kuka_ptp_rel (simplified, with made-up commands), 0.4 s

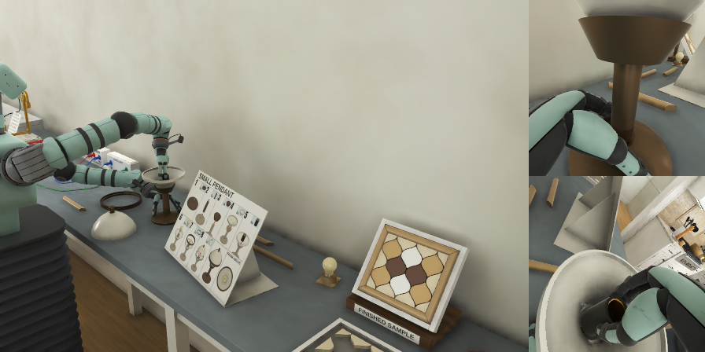R joints 108 28 -114 54 -114 137 -66, 539 -180 176, 0 -1 -100, -63 -77 1, 30, tips 12 18 104, 18 60 106, 3 61 105. L joints 59 1 -43 44 100 -41 9, 537 -179 27, -33 -70 -64, -86 49 -10, 81, tips 15 9 103, 18 -89 104, 3 -90 105. Torso joints 283. Base. Camera -429 -1727 845, 65 67 -35, 72 -70 0

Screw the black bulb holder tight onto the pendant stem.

R: PTP_REL {A1 -4.62, A2 -3.69, A3 -2.01, A4 -19.16, A5 6.16, A6 14.33, A7 10.21}
R: GRIP(15.6)
R: SET_thumb({thumb_x -0.3, thumb_y -7.8, thumb_z 3.1})
R: SET_index({index_x 0.1, index_y 4.5, index_z 1.3})
R: SET_middle({middle_x 0.0, middle_y 2.3, middle_z 1.3})
L: PTP_REL {A1 -0.02, A2 0.02, A3 0.04, A4 -0.01, A5 0.06, A6 -0.03, A7 -0.06}
L: GRIP(70.9)
